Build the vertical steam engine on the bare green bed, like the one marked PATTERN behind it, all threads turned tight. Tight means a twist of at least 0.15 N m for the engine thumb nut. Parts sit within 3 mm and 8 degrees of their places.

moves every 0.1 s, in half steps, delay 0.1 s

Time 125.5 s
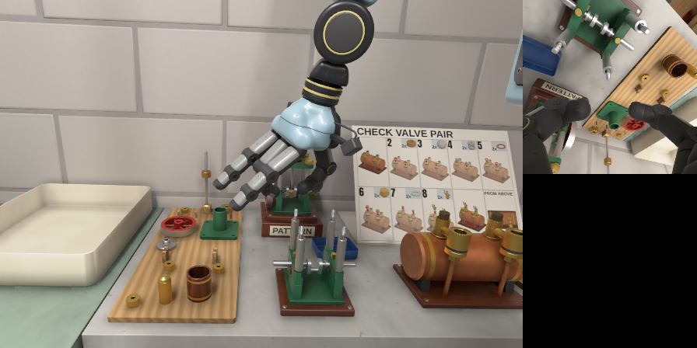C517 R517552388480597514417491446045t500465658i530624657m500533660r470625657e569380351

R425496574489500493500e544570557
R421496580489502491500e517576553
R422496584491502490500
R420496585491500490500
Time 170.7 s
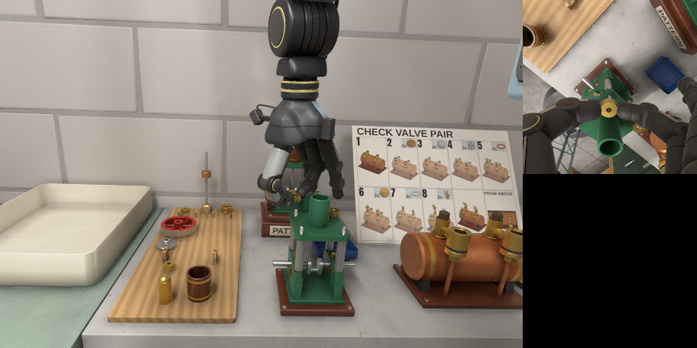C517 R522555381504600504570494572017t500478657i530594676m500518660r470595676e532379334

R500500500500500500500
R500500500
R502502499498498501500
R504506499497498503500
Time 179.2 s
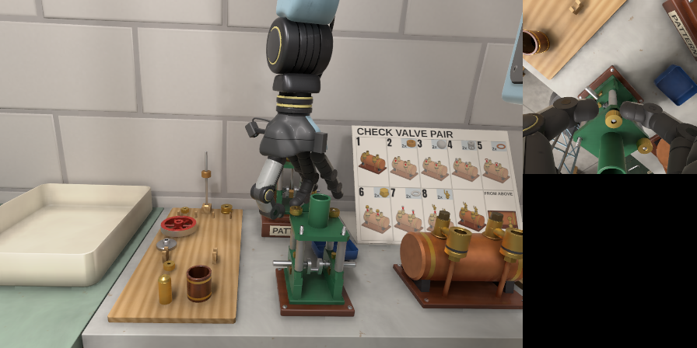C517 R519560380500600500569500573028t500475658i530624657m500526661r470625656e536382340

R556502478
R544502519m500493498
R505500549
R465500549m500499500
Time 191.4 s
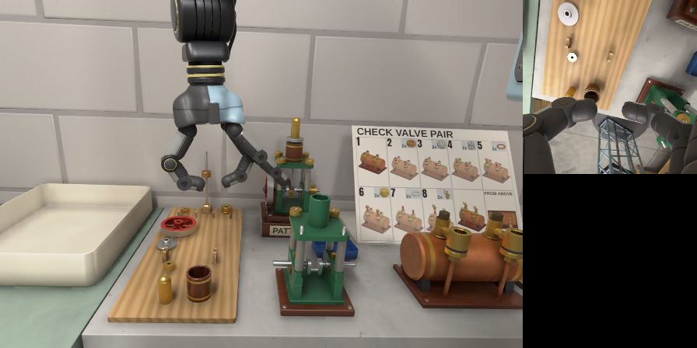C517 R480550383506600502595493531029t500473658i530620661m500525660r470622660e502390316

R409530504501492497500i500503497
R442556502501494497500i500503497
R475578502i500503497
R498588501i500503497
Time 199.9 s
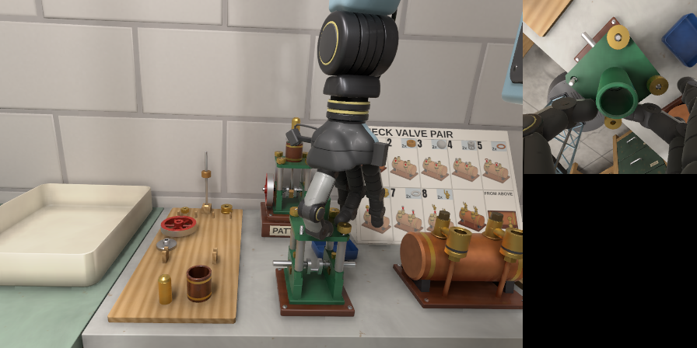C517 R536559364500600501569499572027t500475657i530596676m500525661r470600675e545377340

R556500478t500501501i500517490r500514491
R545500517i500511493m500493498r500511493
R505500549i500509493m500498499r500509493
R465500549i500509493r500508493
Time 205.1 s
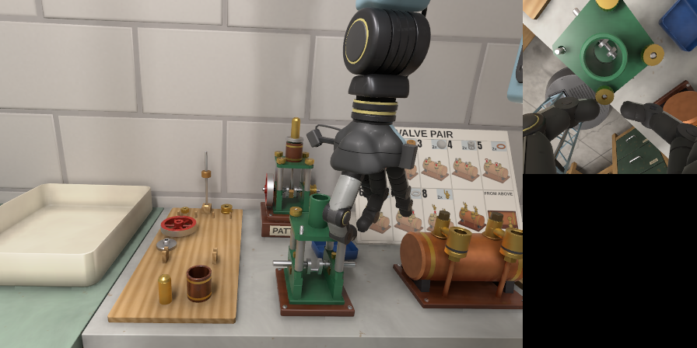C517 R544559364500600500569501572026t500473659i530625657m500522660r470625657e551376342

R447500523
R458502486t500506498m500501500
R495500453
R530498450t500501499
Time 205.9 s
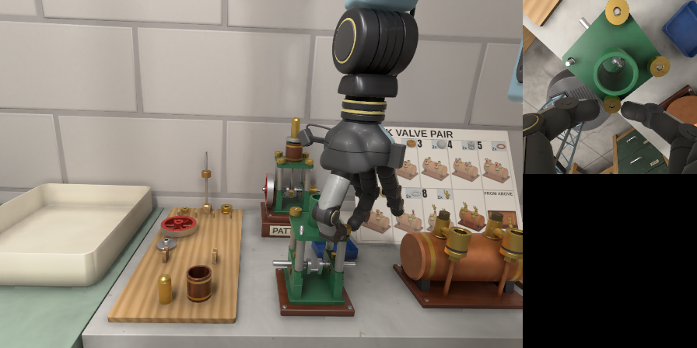C517 R540560364500600500570500572023t500476657i530625657m500522660r470625657e548376341

hold
Rm500501500
R502500499
R520500498
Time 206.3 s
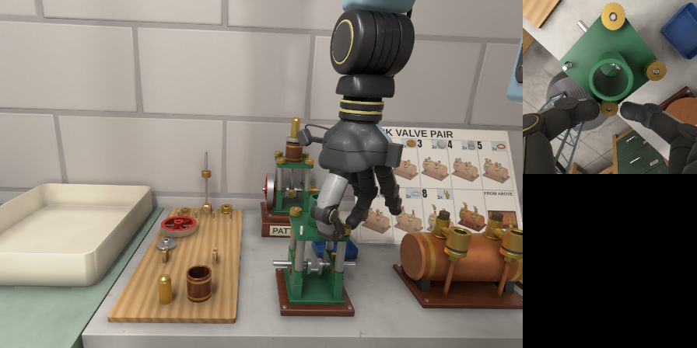C517 R540560364500600500570500572024t500476658i530625657m500523660r470625657e548377341

R535498499
R511498520
R472500538
R446500522
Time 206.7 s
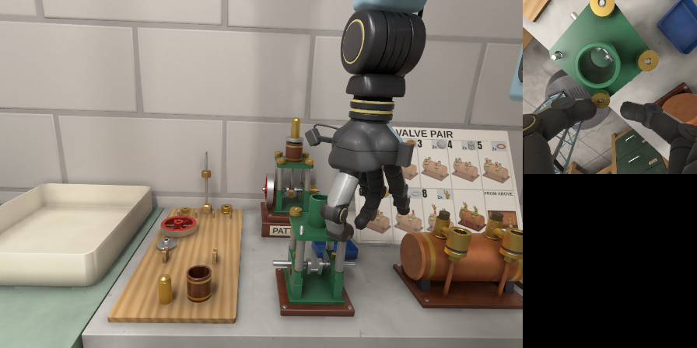C517 R541559366499600500569500572029t500470659i530625657m500523660r470625657e550377342

R456502487t500507498
R497500453t500503499
R536498449t500501500
R554500478m500496499
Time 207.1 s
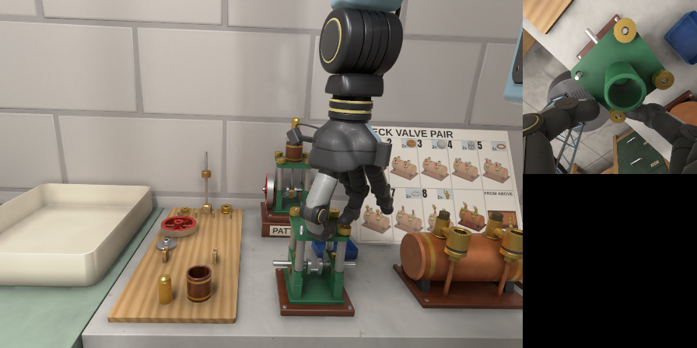C517 R539559361500600501570500572030t500476657i530625657m500529662r470625657e547376340

R544502519m500492498
R505500549m500497499
R467500548m500499500
R445498524502500499500
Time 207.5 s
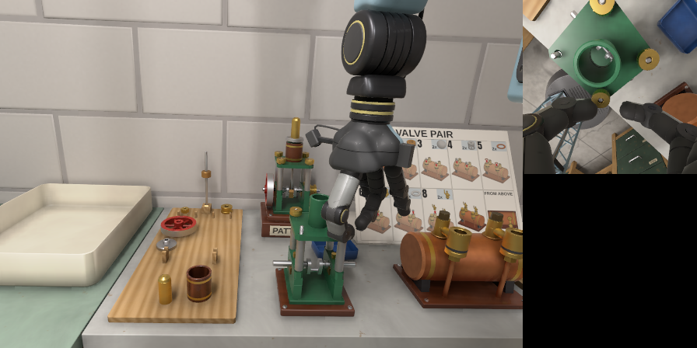C517 R541559366499600500569500572028t500470659i530625657m500522660r470625657e550377342

R456502487t500506498m500501500
R495502453t500503499
R536498449t500501500
R556500478m500496499
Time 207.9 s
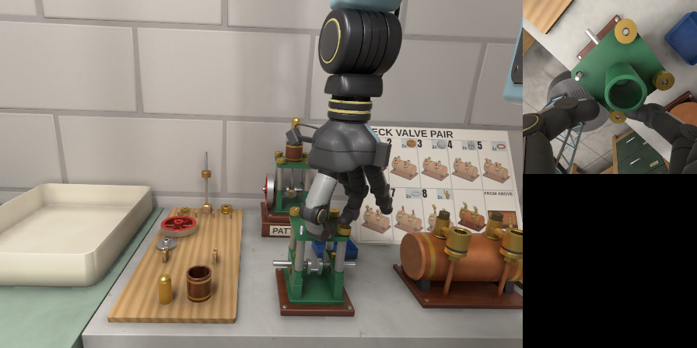C517 R539559361500600501569499572030t500476658i530625657m500529662r470625657e546376340

R544500519m500492497
R505500549m500497499
R465500549e487510506
R447500523e466506492
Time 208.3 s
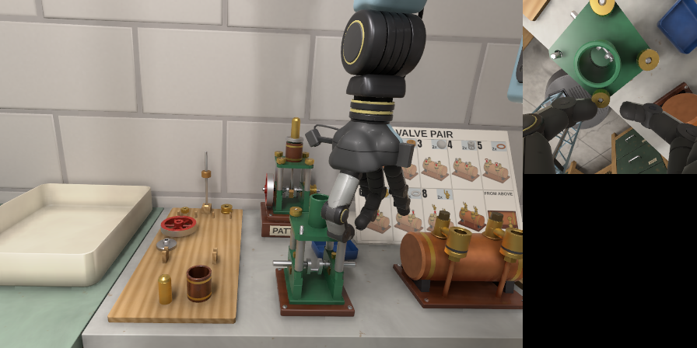C517 R541559366500600500569500572028t500471659i530625657m500522660r470625657e550377342

R456502487t500506498
R495502451t500503499
R534496449t500501500m500501501
R556500478m500497499
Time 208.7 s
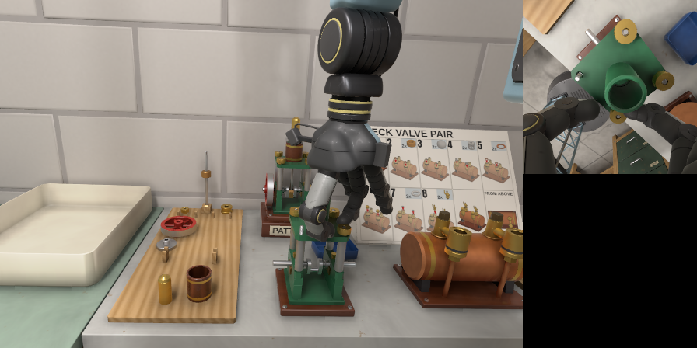C517 R539559361500600501569499572030t500476658i530625657m500529662r470625657e547376340

R546500519m500492498
R505500549m500497499
R465500549
R443500527t500503499
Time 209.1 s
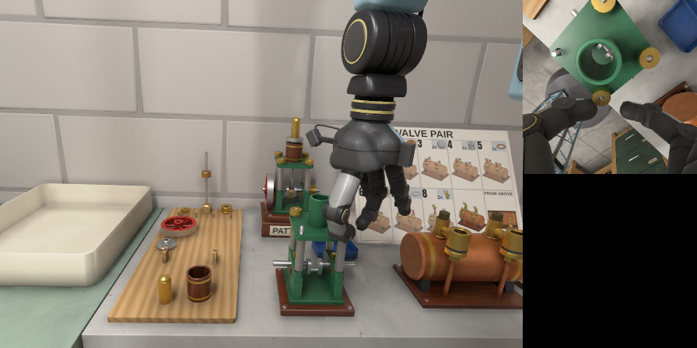C517 R541559366499600500569500572028t500471660i530625657m500522660r470625657e550376342

R455504485t500506498
R495502453t500503499
R536498449t500501500
R556500478
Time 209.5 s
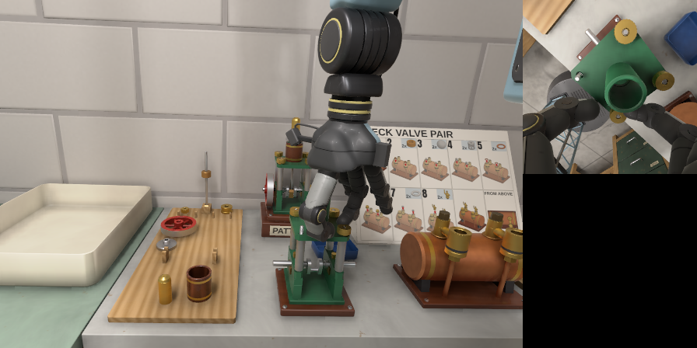C517 R539559361500600501569499572030t500476658i530625657m500529662r470625657e547376340

R545500517
R505500549
R465500549
R443500527
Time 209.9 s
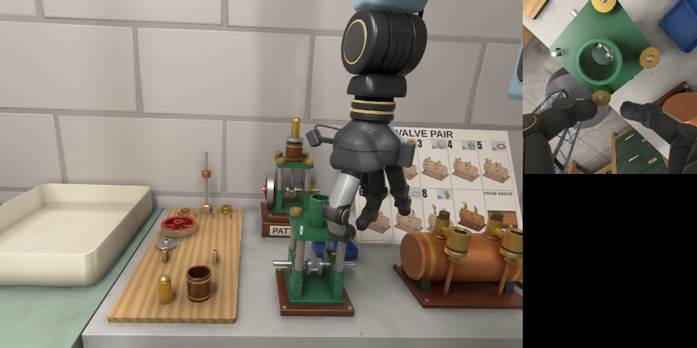C517 R541559366500600500569500573028t500471660i530625657m500522660r470625657e550377342

R454504487t500505498
R495502453
R536496449
R556500478
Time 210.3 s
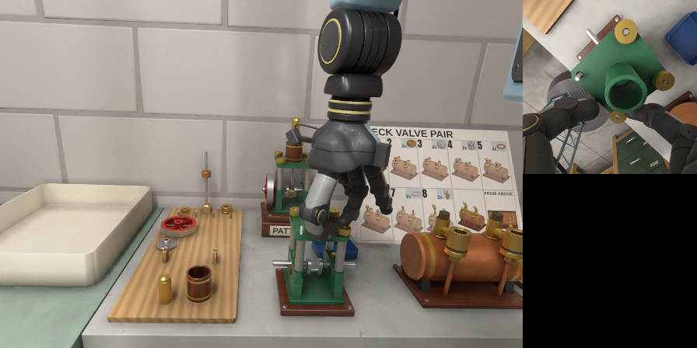C517 R539559361500600501569499572030t500475658i530625657m500529662r470625657e547376340

R545500517m500492497
R505500549m500498499
R466500551
R443500527
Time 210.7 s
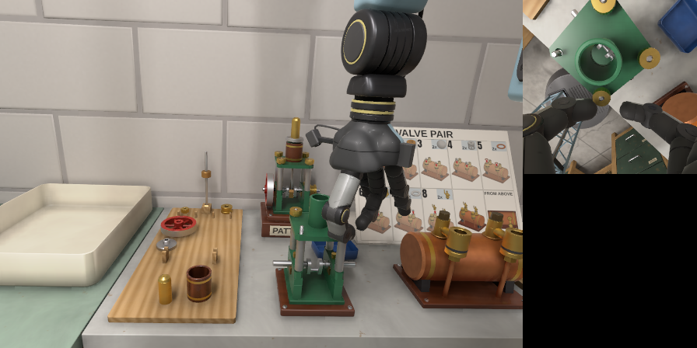C517 R542559366500600500569500573028t500471659i530625657m500522660r470625657e550377342

R452502488t500506498
R495502453t500503499
R534496449t500501500
R538498480
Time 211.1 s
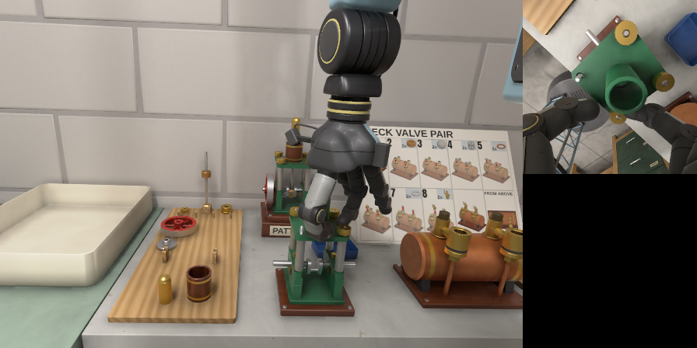C517 R539559361500600501569499572030t500476658i530625657m500529662r470625657e546376340

R510500518500496500500m500492498
R495502529500472500500m500497499
R497502511499444498500m500499500
R503498501500430500500
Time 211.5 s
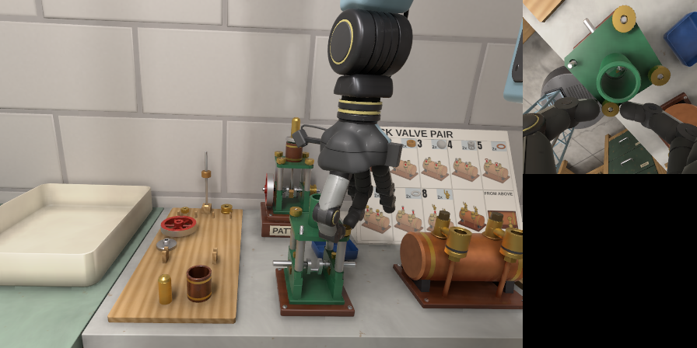C517 R540560364500600500553500585023t500476658i530625657m500522660r470625657e549377342

R502498499500432500500
R500500500500458500500
hold
hold
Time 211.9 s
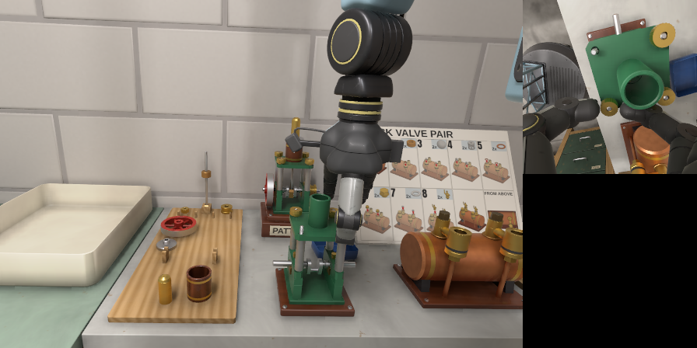C517 R540560364500600500524500597023t500476658i530625657m500522660r470625657e550376342

hold
Rt500503500m500497500
Rt500505500m500495500
Rm500495500
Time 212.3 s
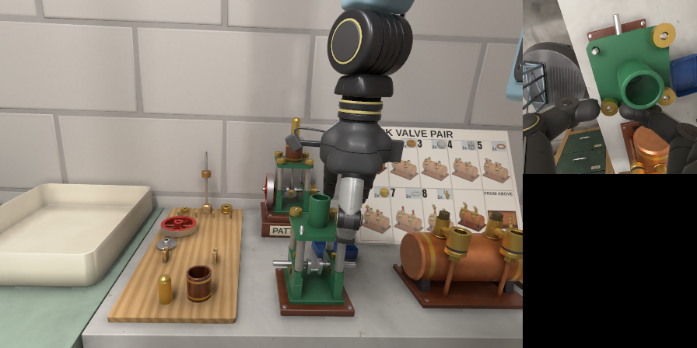C517 R540559364500600500524500597018t500478658i530625657m500520660r470625657e550376342

R500498500500502500500t500499500m500499500
R500500500500516500500t500505497i500497503m500490495r500498502
R500500500500530500500t500511493i500493506m500480488r500494505
R500500500500538500500t500516490i500493506m500474483r500492507
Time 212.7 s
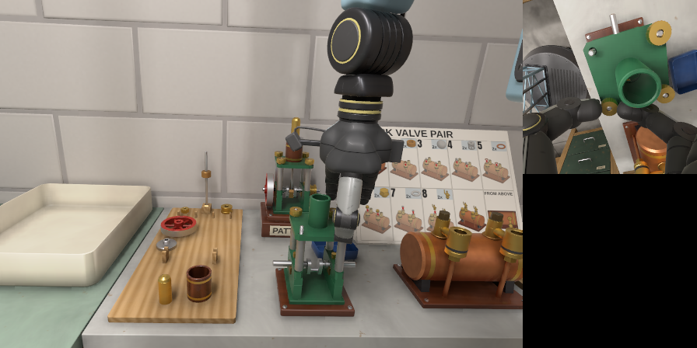C517 R540559364500600500535500594015t500479657i530622659m500517659r470623659e550376342

R500500500500540500500i500492506m500476485r500492506
R500500500500540500500t500516491i500492506m500474484r500492506
R500500500500540500500i500492506r500492506
R500500500500540500500t500516491i500492505r500492505
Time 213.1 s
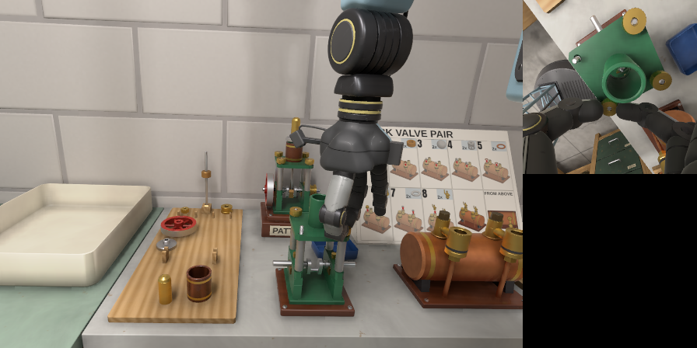C517 R540559364500600500560500580014t500480657i530612667m500517659r470613667e548376341

R500500500500540500500i500492505r500492505
R500500500500540500500i500492505r500494504
R500500500500538500500i500492504r500493504
R500500500500530500500
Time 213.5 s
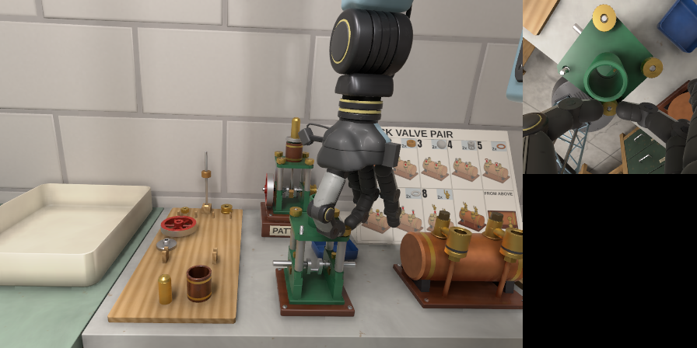C517 R540559364500600500580500561014t500480657i530602673m500517660r470604673e547376341

R500500500500520500500i500496502r500498501
R500500500500516500500i500495502r500498501
R500500500500494500500
hold
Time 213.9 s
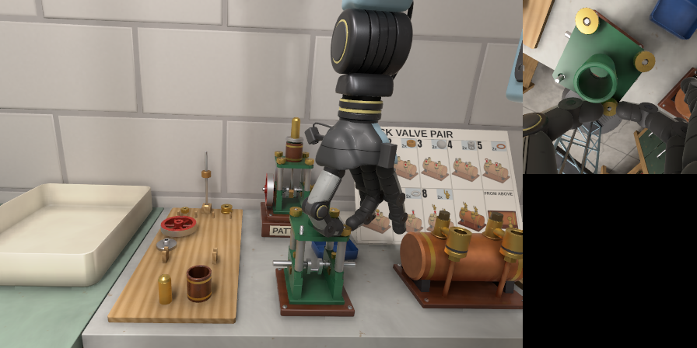C517 R540559364500600500584500555014t500480657i530596676m500518660r470600674e547376340

hold
hold
hold
R500500500500512500500
R500502500500522500500
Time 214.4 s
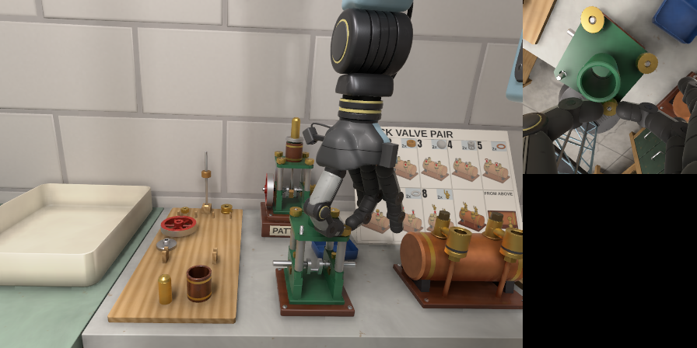C517 R540559364500600500584500554014t500480657i530595676m500518660r470600675e547376340

R500502500500518500500
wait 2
R499500498t500512493m500479488r500499500
Rt500504498m500492497
Rt500499500m500499500r500501500
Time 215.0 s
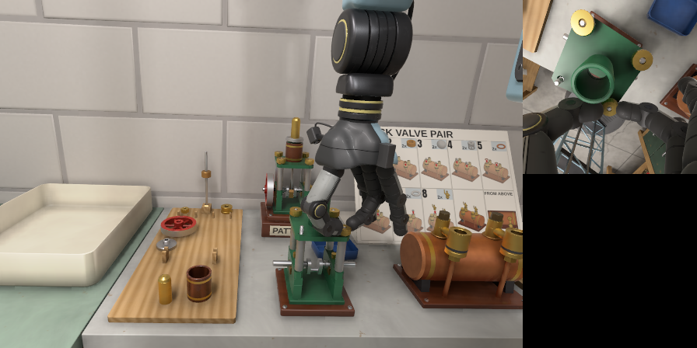C517 R540559364500600500588500548014t500480657i530595676m500518660r470598675e546376340

Rm500501500
R499498498t500499500
R499492498t500498500m500501499
R500466500t500496500m500502499
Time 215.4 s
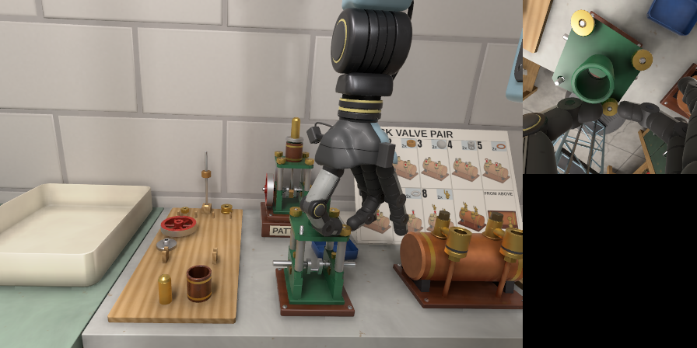C517 R540559364500600500588500548017t500479657i530595676m500520661r470600675e546376340

R497438503500496500500m500503499
R483428518499480498500i500512494m500503500r500510494
R467440534496462495500i500520489r500516489
R451466549496448493500i500520488r500516489
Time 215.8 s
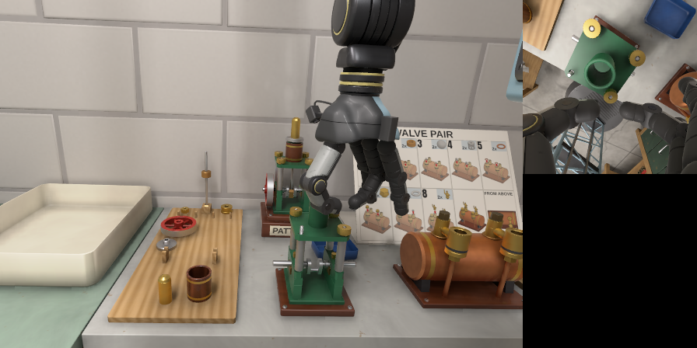C517 R538547366500600500583500556023t500476657i530601673m500522660r470605672e545367330

R444486556496440493500t500500501i500516489r500514489
R445496558496438495500i500511491r500510492
R445496558498438494500i500507494
R445498558498438494500r500503497
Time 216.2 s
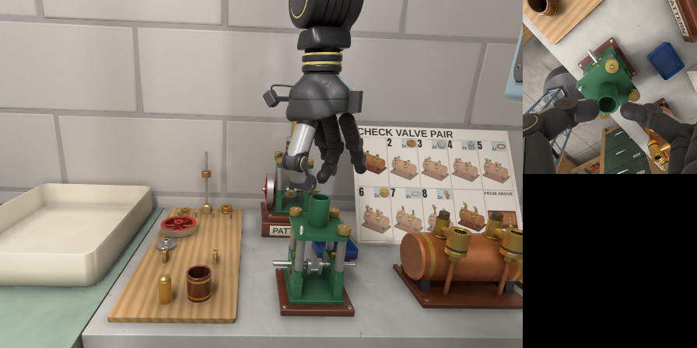C517 R527544378505600498552499585024t500475658i530621660m500523660r470622659e540371331

R444498560500438494500t500502500i500502498m500499500r500502498
R446498561500440494500t500501500m500500501
R445496564502440493500t500504498i500498502m500493497r500498502
R446496566502440493500t500501500i500501499m500499500r500501500
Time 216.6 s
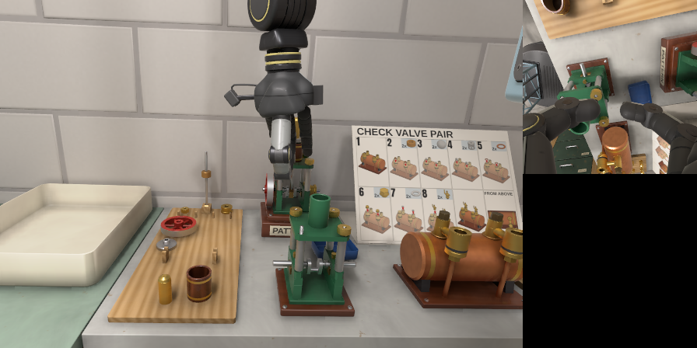C517 R515543390511599500510499600022t500477658i530624657m500522660r470624657e535377335

R444498568503438495500m500499500
R445498570504438494500t500506497i500497503m500491496r500498502
R445496572504440494500t500500501i500501499m500500501r500500499
R445496572504440494500t500502499i500499501m500497499r500500499
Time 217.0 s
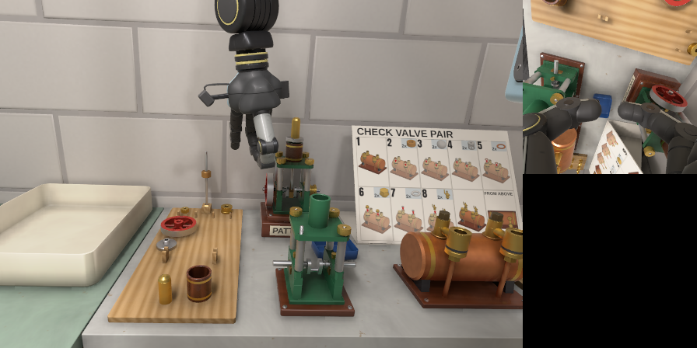C517 R503543405513599508465498594012t500480656i530624658m500516657r470623659e533384340

R447498576505438496500t500499502i500501499m500504503r500503497
R448498580508438498500t500499501i500504496
R447496582508440498500i500504496r500505496
R445496583508440498500r500505496
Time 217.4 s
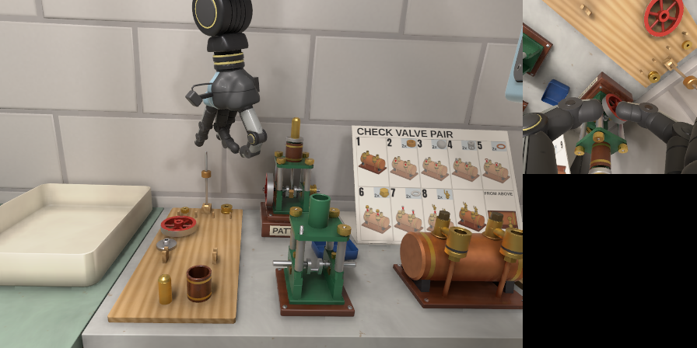C517 R492542422511598516428497569016t500479658i530622659m500518660r470622660e533392346

R447498584508438499500i500504496r500503497
R448498586508438499500i500503497
R448496588509440501500
R448502586507442502500r500503497
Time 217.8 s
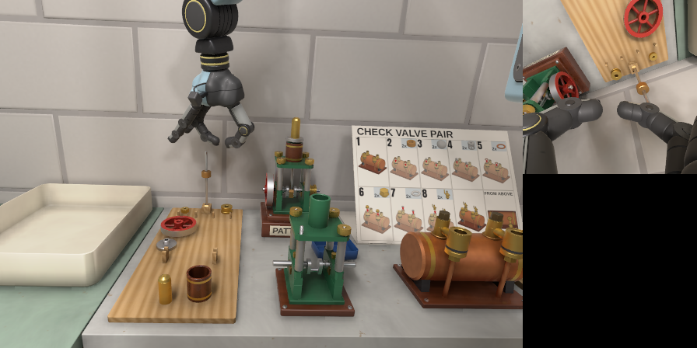C517 R480542440504597524405497531017t500479658i530621660m500519660r470623659e536403355

R454510580507446502500
R471526553505462503500i500503497
R483536526505480503500
R494526508
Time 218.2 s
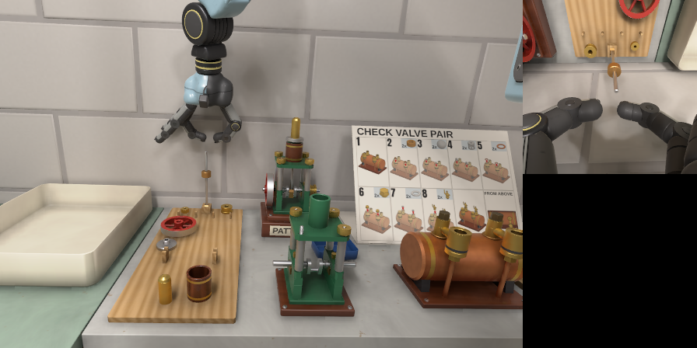C517 R472545454495596526400496498017t500479658i530620661m500519660r470622659e539416362

R498510501i500503497
hold
Ri500503497
R499502498500500500500i500503497
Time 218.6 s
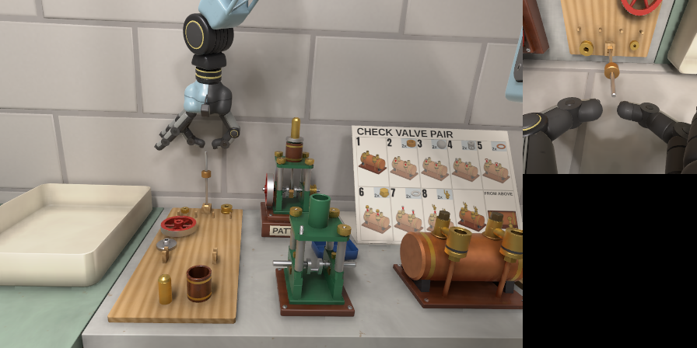C517 R472547454494596528400495497017t500479658i530619662m500519660r470622659e539417362

R495516497i500506494
R490530495t500502500m500498500r500502498
R492536496t500505500m500495500
R497530497m500495500
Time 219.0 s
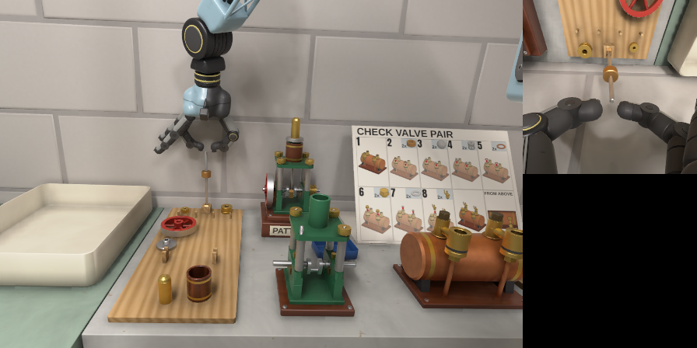C517 R470552454494596527400495497015t500480658i530619662m500518660r470622660e537420363

R502516499t500504500m500495500r500503497
Rt500504500m500495500
R500500500m500495500
Rt500499500m500499500
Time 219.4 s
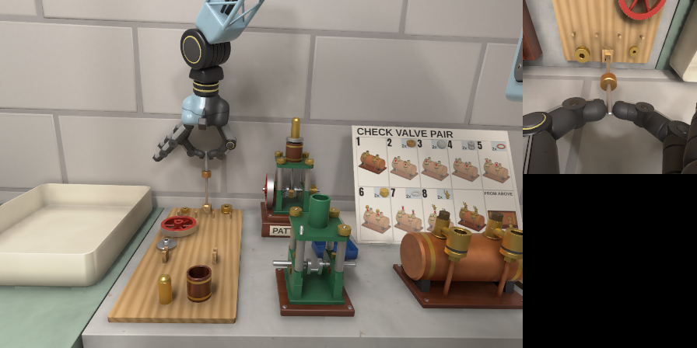C517 R470555454494596528400495497005t500485658i530619662m500512661r470621660e537422363

Rt500500499i500505496m500497498r500503497
Rt500502498i500502498m500494496r500499500
Rt500504497i500496503m500493495r500495504
Ri500493506r500494505
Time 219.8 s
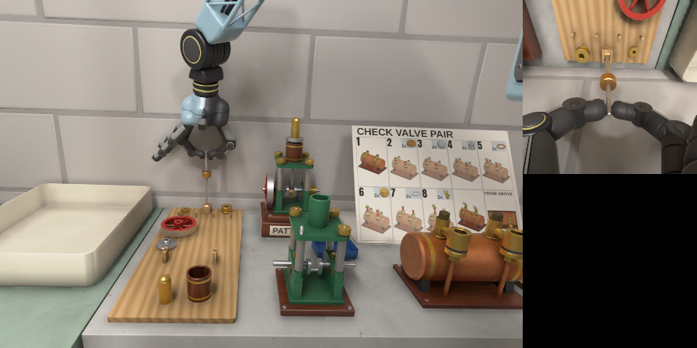C517 R470555454494596528400495497003t500484658i530619662m500511660r470618663e537422363

Rt500505498i500494505m500493497r500495504
Ri500496503r500496503
Ri500496503
Rt500504498r500497502
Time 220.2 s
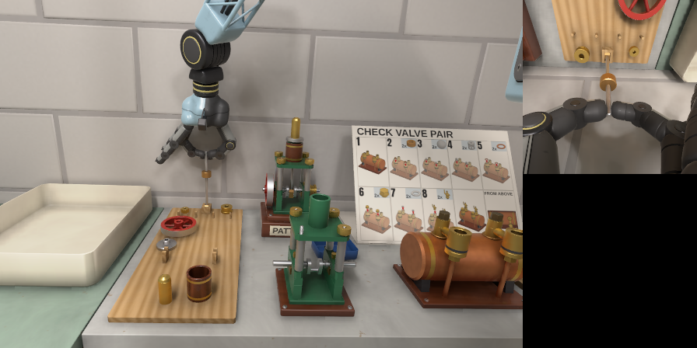C517 R470555454494596528400495497002t500485657i530610669m500511660r470611668e537422363

R502492499
R502464499
R504434494
R521422472i500499501r500499501
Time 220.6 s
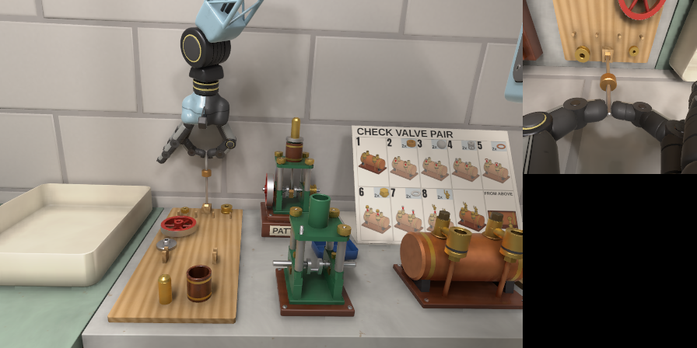C517 R470551454494596528400495497002t500485657i530609670m500511660r470608670e538417362

R543430444
R558442425
R563450415
R564456412
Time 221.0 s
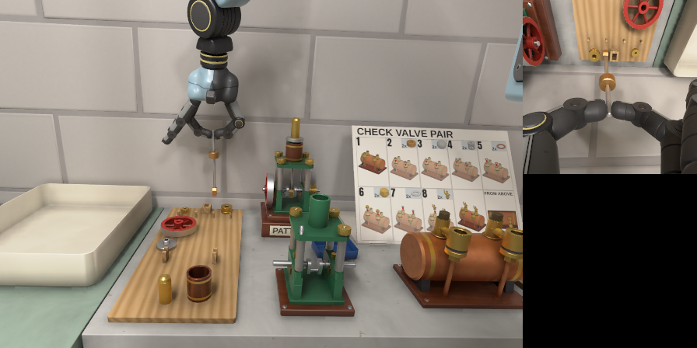C517 R479537442494596528400495496002t500485657i530606671m500511660r470606672e545395354

R566456412e540410454
R566456412
R566456412
R566456412
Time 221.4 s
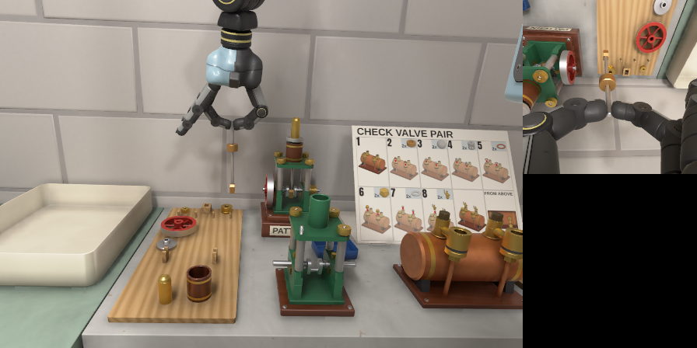C517 R493528424494596529400495496002t500485657i530606672m500511660r470606672e552376342

R564456412
R567456413
R566458412
R566458412
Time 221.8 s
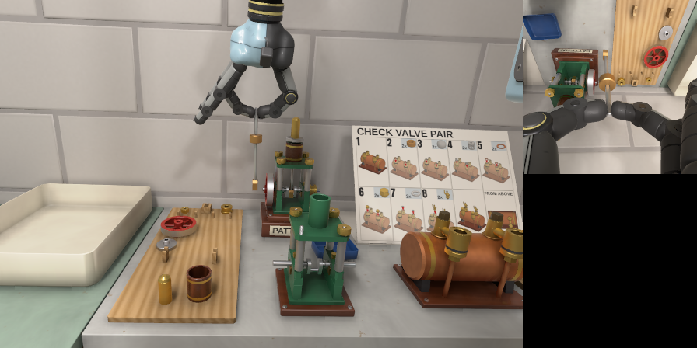C517 R506519406494596529400495496002t500485657i530606672m500511660r470606672e559361328

R564456412
R567456413
R564456412
R563460415
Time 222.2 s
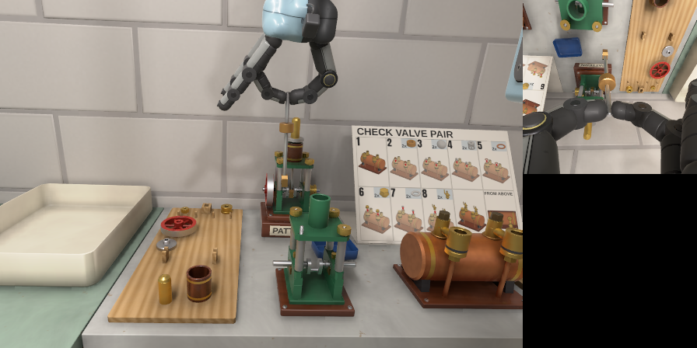C517 R520510388494596529400495496002t500485657i530606672m500511660r470606672e567348312

R557466423
R541492445497502499500
R524518469
R507524489
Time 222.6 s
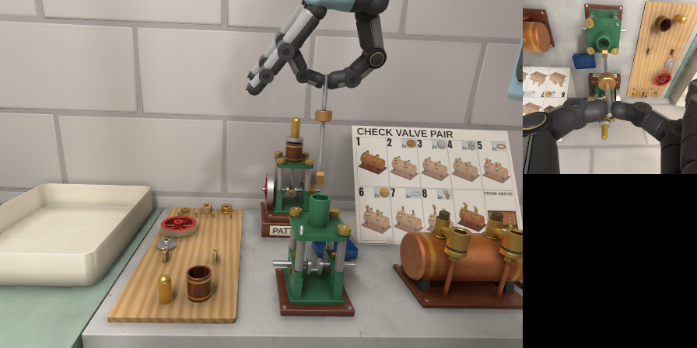C517 R530505373494596528400495497002t500485657i530606672m500511660r470606672e571343302

R501510497
hold
hold
R501510502494498502500
